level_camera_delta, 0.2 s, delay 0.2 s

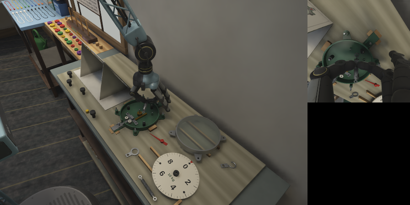R -19 643 681, 5 100 -1, 98 -5 -19, 6, tips 0 -22 158, 30 95 176, 0 8 160, -30 99 175. Camera 722, 1 69 72, 100 -1 0

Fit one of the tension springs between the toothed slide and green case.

R499519463499567499494t500509495i500500500m500487492r500496500
